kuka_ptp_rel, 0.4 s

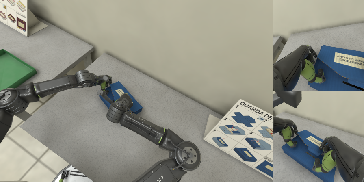R joints 102 53 -95 124 57 -83 112, 493 -184 76, 20 28 -94, 84 -54 2, 20, tips 16 23 105, 17 72 107, 6 44 70, -10 40 63, -22 40 57. L joints 88 7 -84 67 -111 59 -113, 600 -108 38, -11 -39 -91, -99 10 8, 28, tips 18 -17 107, 16 -77 107, 6 -44 75, -10 -40 66, -21 -39 60. Torso joints 309. Base. Camera 144 -224 751, 55 -6 -83, 11 -98 14

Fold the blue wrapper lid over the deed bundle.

R: PTP_REL {A1 -2.40, A2 -1.55, A3 -1.70, A4 1.37, A5 -6.41, A6 -1.50, A7 5.15}
R: GRIP(10.9)
R: SET_thumb({thumb_x 1.6, thumb_y 6.4, thumb_z -0.9})
R: SET_index({index_x 1.6, index_y -6.1, index_z -1.6})
R: SET_middle({middle_x 0.0, middle_y 0.0, middle_z -2.0})
R: SET_ring({ring_x 0.0, ring_y 1.0, ring_z -2.5})
R: SET_little({little_x -0.1, little_y -0.1, little_z -2.1})
L: GRIP(29.1)
